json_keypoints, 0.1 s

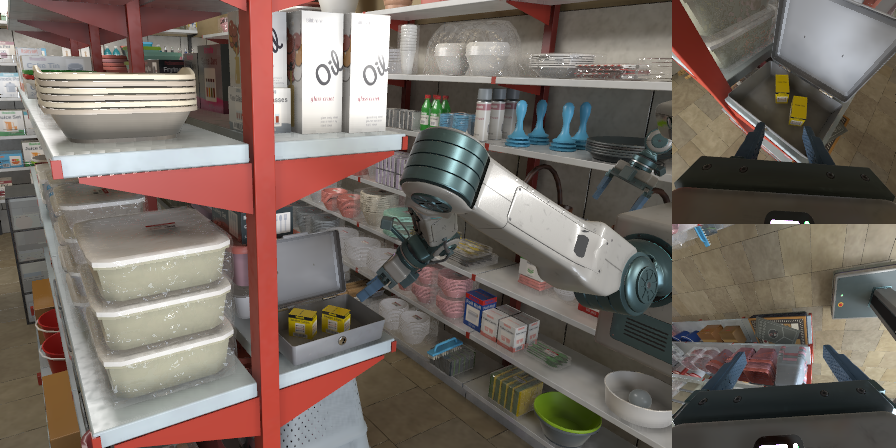R 442 -389 1313, 28 33 -90, -96 11 -26, 110. L 482 456 1214, 58 39 -72, 57 -82 1, 54. Camera -363 1070 1682, 81 -51 -29, -52 -85 2
{"right": {"points": [408.1, -429.3, 1421.0, 504.0, -396.2, 1329.7, 379.2, -382.5, 1296.1]}, "left": {"points": [413.1, 409.3, 1300.0, 503.3, 425.8, 1214.3, 461.5, 486.7, 1213.8]}}

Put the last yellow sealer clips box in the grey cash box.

{"right": {"points": [408.9, -429.6, 1420.5, 504.9, -396.6, 1329.3, 380.1, -382.8, 1295.6]}, "left": {"points": [411.3, 408.2, 1301.3, 501.3, 425.1, 1215.4, 459.4, 485.8, 1215.0]}}
